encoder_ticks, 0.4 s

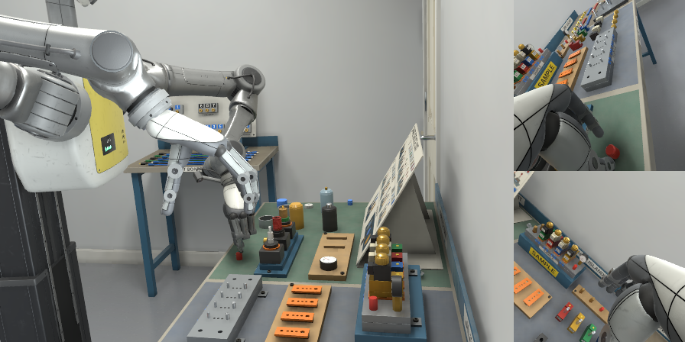R joints 65 125 -73 126 -86 40 -156, 423 -449 306, 0 0 -100, 100 0 0, 104, tips 9 -10 133, 25 112 135, 7 113 135, -11 113 131. L joints 71 54 -117 134 5 -36 68, 388 57 42, 0 0 -100, -34 94 0, 17, tips 15 -28 134, 17 -75 136, 7 -46 80, -11 -44 71. Torso joints 810. Base. Camera 570 -1200 535, -9 97 -24, 99 8 -8
2784,3469,1218,3479,1072,2498,268,104,9,-10,133,25,112,135,7,113,135,-11,113,131,2856,2660,712,3578,2100,1641,2817,17,15,-28,134,17,-75,136,7,-46,80,-11,-44,71,810,0,0,2048

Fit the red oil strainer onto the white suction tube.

2785,3469,1219,3479,1073,2500,268,104,9,-10,133,25,112,135,7,113,135,-11,113,131,2833,2648,715,3554,2084,1646,2817,10,15,-31,134,17,-70,134,7,-47,80,-11,-44,71,810,0,0,2048
